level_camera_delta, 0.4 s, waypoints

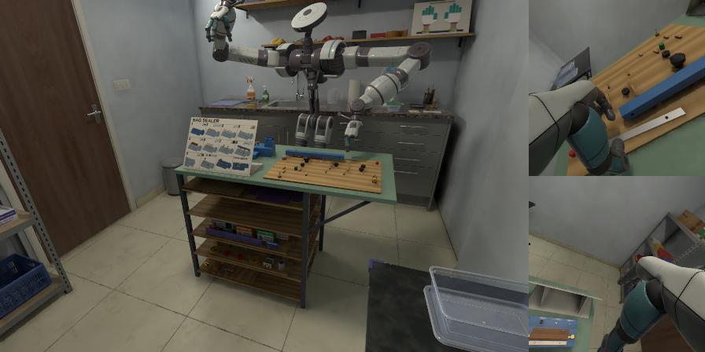R -243 -100 1716, 0 100 0, -63 0 -78, 119, tips 21 -14 152, 30 130 154, 6 130 155. L 463 514 1452, 0 100 -3, 35 3 94, 23, tips 24 -28 133, 26 -88 135, 9 -54 93. Base. Camera 1395, -2 41 91, 100 4 0

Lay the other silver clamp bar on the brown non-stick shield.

R500500499t500500500 L501543491500501500493t500495500i500508500m500500500 B500500500
